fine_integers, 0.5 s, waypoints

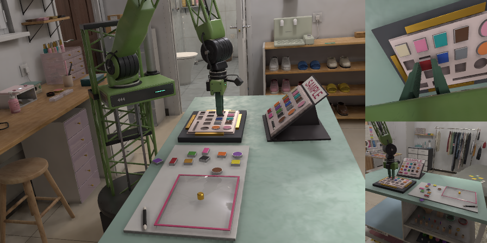R 692 180 40, 0 -1 -100, 78 -63 0, 25. Base. Camera 1817 -478 495, -86 38 -34, 43 90 -10
69180,18031,4032,28297,13474,-64,2458,0,0,0

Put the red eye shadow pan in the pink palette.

69180,18031,3432,28304,13490,-57,0,7,3,7
